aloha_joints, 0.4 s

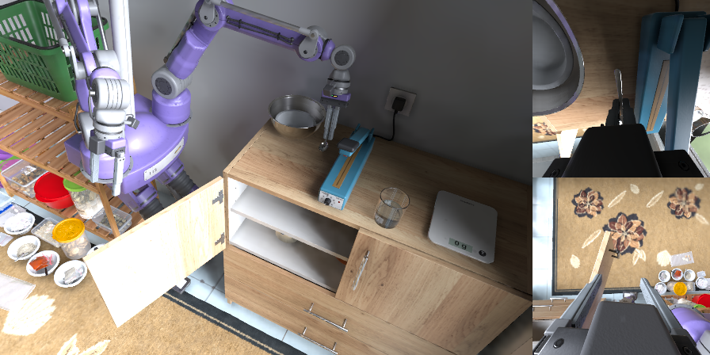R joints 33 -39 87 -13 73 67, 138 -370 971, -4 -34 -94, -99 11 0, 70. L joints 5 24 86 21 77 84, 559 144 953, 9 -32 -94, 100 6 8, 5. Torso joints 233. Camera 780 -811 1673, -29 66 -69, 89 45 5
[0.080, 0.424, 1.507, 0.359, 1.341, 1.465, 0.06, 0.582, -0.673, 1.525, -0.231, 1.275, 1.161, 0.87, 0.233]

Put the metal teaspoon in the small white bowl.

[0.122, 0.206, 1.414, 0.198, 1.337, 1.434, 0.00, 0.582, -0.674, 1.524, -0.230, 1.274, 1.161, 0.87, 0.233]
